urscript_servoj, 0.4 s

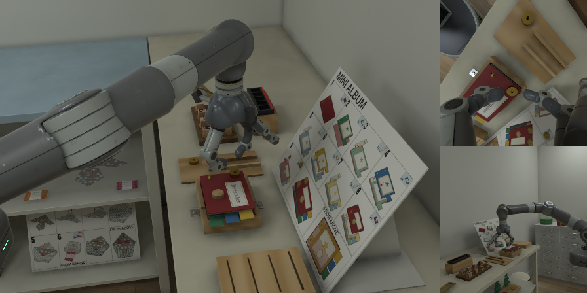R joints 11 62 79 76 -93 105 -19, 618 309 83, 0 0 -100, 67 74 0, 35, tips 0 -30 158, 30 125 157, 0 28 161, -30 123 158. Torso joints 656. Base. Camera 612 -726 746, -1 86 -52, 100 0 -3
servoj([0.1838, 1.0755, 1.3825, 1.3342, -1.6273, 1.8410, -0.3293])
rq_move(196)
set_thumb([0.000, -0.030, 0.158])
set_index([0.030, 0.125, 0.157])
set_middle([0.000, 0.028, 0.161])
set_ring([-0.030, 0.123, 0.158])
set_torso([0.656])
set_base([0.000, 0.000, 0.0000])

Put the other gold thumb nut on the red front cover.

servoj([0.1512, 1.0722, 1.3988, 1.3462, -1.6333, 1.8530, -0.8057])
set_ring([-0.030, 0.125, 0.156])
set_base([0.000, 0.000, 0.0002])
